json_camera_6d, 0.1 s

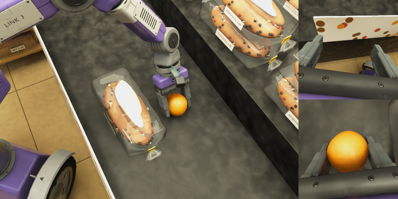R 85 23 899, 22 83 51, -87 40 -29, 67. L -544 -357 893, 76 22 62, 20 82 -54, 94. Camera 805, 4 -51 -86
{"right": {"position": [0.085, 0.023, 0.899], "rotation": [0.446, 0.381, -0.810, -0.868, 0.404, -0.288], "gripper": 0.067}, "left": {"position": [-0.544, -0.357, 0.893], "rotation": [0.625, -0.525, -0.577, 0.196, 0.821, -0.536], "gripper": 0.094}}

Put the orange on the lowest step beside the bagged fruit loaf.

{"right": {"position": [0.085, 0.016, 0.891], "rotation": [0.446, 0.381, -0.810, -0.868, 0.404, -0.288], "gripper": 0.062}, "left": {"position": [-0.544, -0.357, 0.893], "rotation": [0.625, -0.525, -0.577, 0.196, 0.821, -0.536], "gripper": 0.094}}
